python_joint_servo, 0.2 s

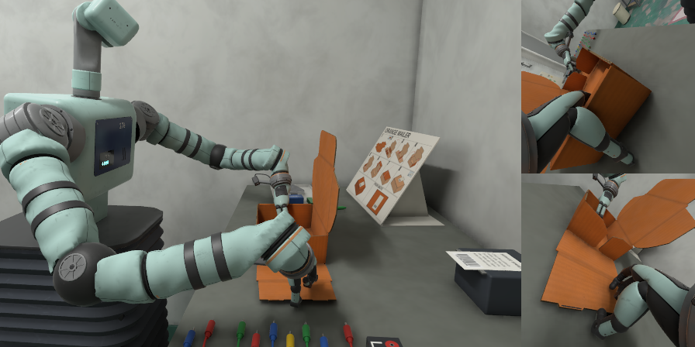R joints 41 37 -9 75 104 -89 -28, 573 -241 7, 8 16 -98, 43 89 17, 24, tips 12 14 91, 13 64 91, 5 37 62. L joints 53 44 -42 91 99 -75 -27, 535 115 14, 21 3 -98, -7 100 2, 79, tips 13 6 105, 18 -86 104, 3 -85 105. Torso joints 237. Base. Camera 540 -848 368, -8 98 -20, 100 8 0
right.servo_j([0.709, 0.652, -0.165, 1.313, 1.822, -1.560, -0.487])
right.gripper.move(0.024)
right.move_thumb(0.012, 0.014, 0.091)
right.move_index(0.013, 0.064, 0.091)
right.move_middle(0.005, 0.037, 0.062)
left.servo_j([0.928, 0.764, -0.740, 1.594, 1.727, -1.303, -0.465])
left.gripper.move(0.079)
left.move_thumb(0.013, 0.006, 0.105)
left.move_index(0.018, -0.086, 0.104)
left.move_middle(0.003, -0.085, 0.105)
torso.move(0.237)
base.move(0.000, 0.000, 0.000)

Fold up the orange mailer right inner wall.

right.servo_j([0.716, 0.664, -0.166, 1.328, 1.836, -1.569, -0.463])
right.gripper.move(0.023)
right.move_thumb(0.014, 0.016, 0.090)
left.servo_j([0.935, 0.753, -0.759, 1.580, 1.708, -1.314, -0.457])
left.gripper.move(0.080)
left.move_index(0.022, -0.087, 0.104)
left.move_middle(0.003, -0.086, 0.105)
